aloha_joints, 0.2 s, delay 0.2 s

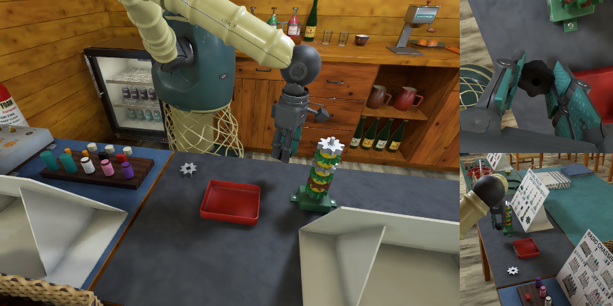R joints 136 32 30 91 -48 -65 -162, 809 -295 119, 0 0 -100, 18 -98 0, 37. Torso joints 479. Camera 1096 -759 500, -60 53 -60, 66 75 0
[2.376, 0.565, 0.526, 1.590, -0.844, -1.142, -2.825, 0.33, 0.479]

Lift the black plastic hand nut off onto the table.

[2.312, 0.573, 0.492, 1.657, -0.902, -1.016, -2.823, 0.24, 0.479]
